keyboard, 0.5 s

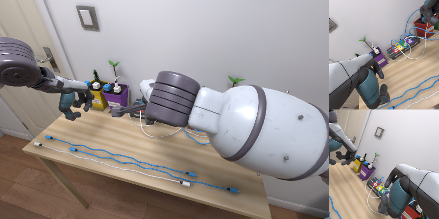R -49 339 389, -14 95 28, -14 -30 94, 13, tips 24 34 133, 26 82 135, 9 55 93. L -297 385 421, -3 99 -10, -25 -10 -96, 10, tips 24 -37 133, 26 -79 136, 8 -54 93. Base. Camera 578, 1 65 76, 100 -2 0

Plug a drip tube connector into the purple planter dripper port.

B -6 60 0.0
